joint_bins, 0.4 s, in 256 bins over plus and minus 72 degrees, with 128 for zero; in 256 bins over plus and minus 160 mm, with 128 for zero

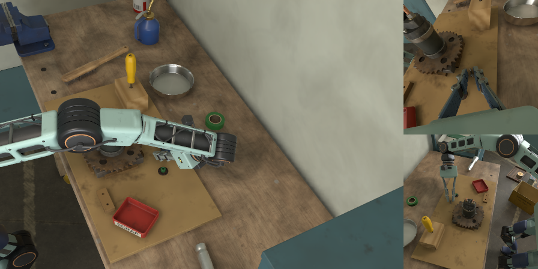R joints 20 66 6 52 29 93 -133, 596 -13 37, -26 66 -70, 93 36 -1, 18. Torso joints 356. Camera 225 -786 1125, 35 55 -76, 89 -46 8

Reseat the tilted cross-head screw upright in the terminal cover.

128 128 128 128 128 128 128 33 128
